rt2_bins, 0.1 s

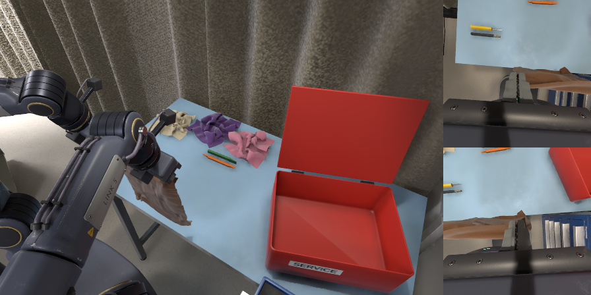R 321 -120 346, 38 0 -93, 2 -100 0, 2. L 319 79 346, 38 0 -93, 1 -100 0, 2. Base. Camera 42 -451 868, 58 38 -72, 54 -84 0

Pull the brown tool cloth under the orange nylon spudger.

0 128 128 128 128 128 128 255 128 128 128 128 128 128 247 128 128 128
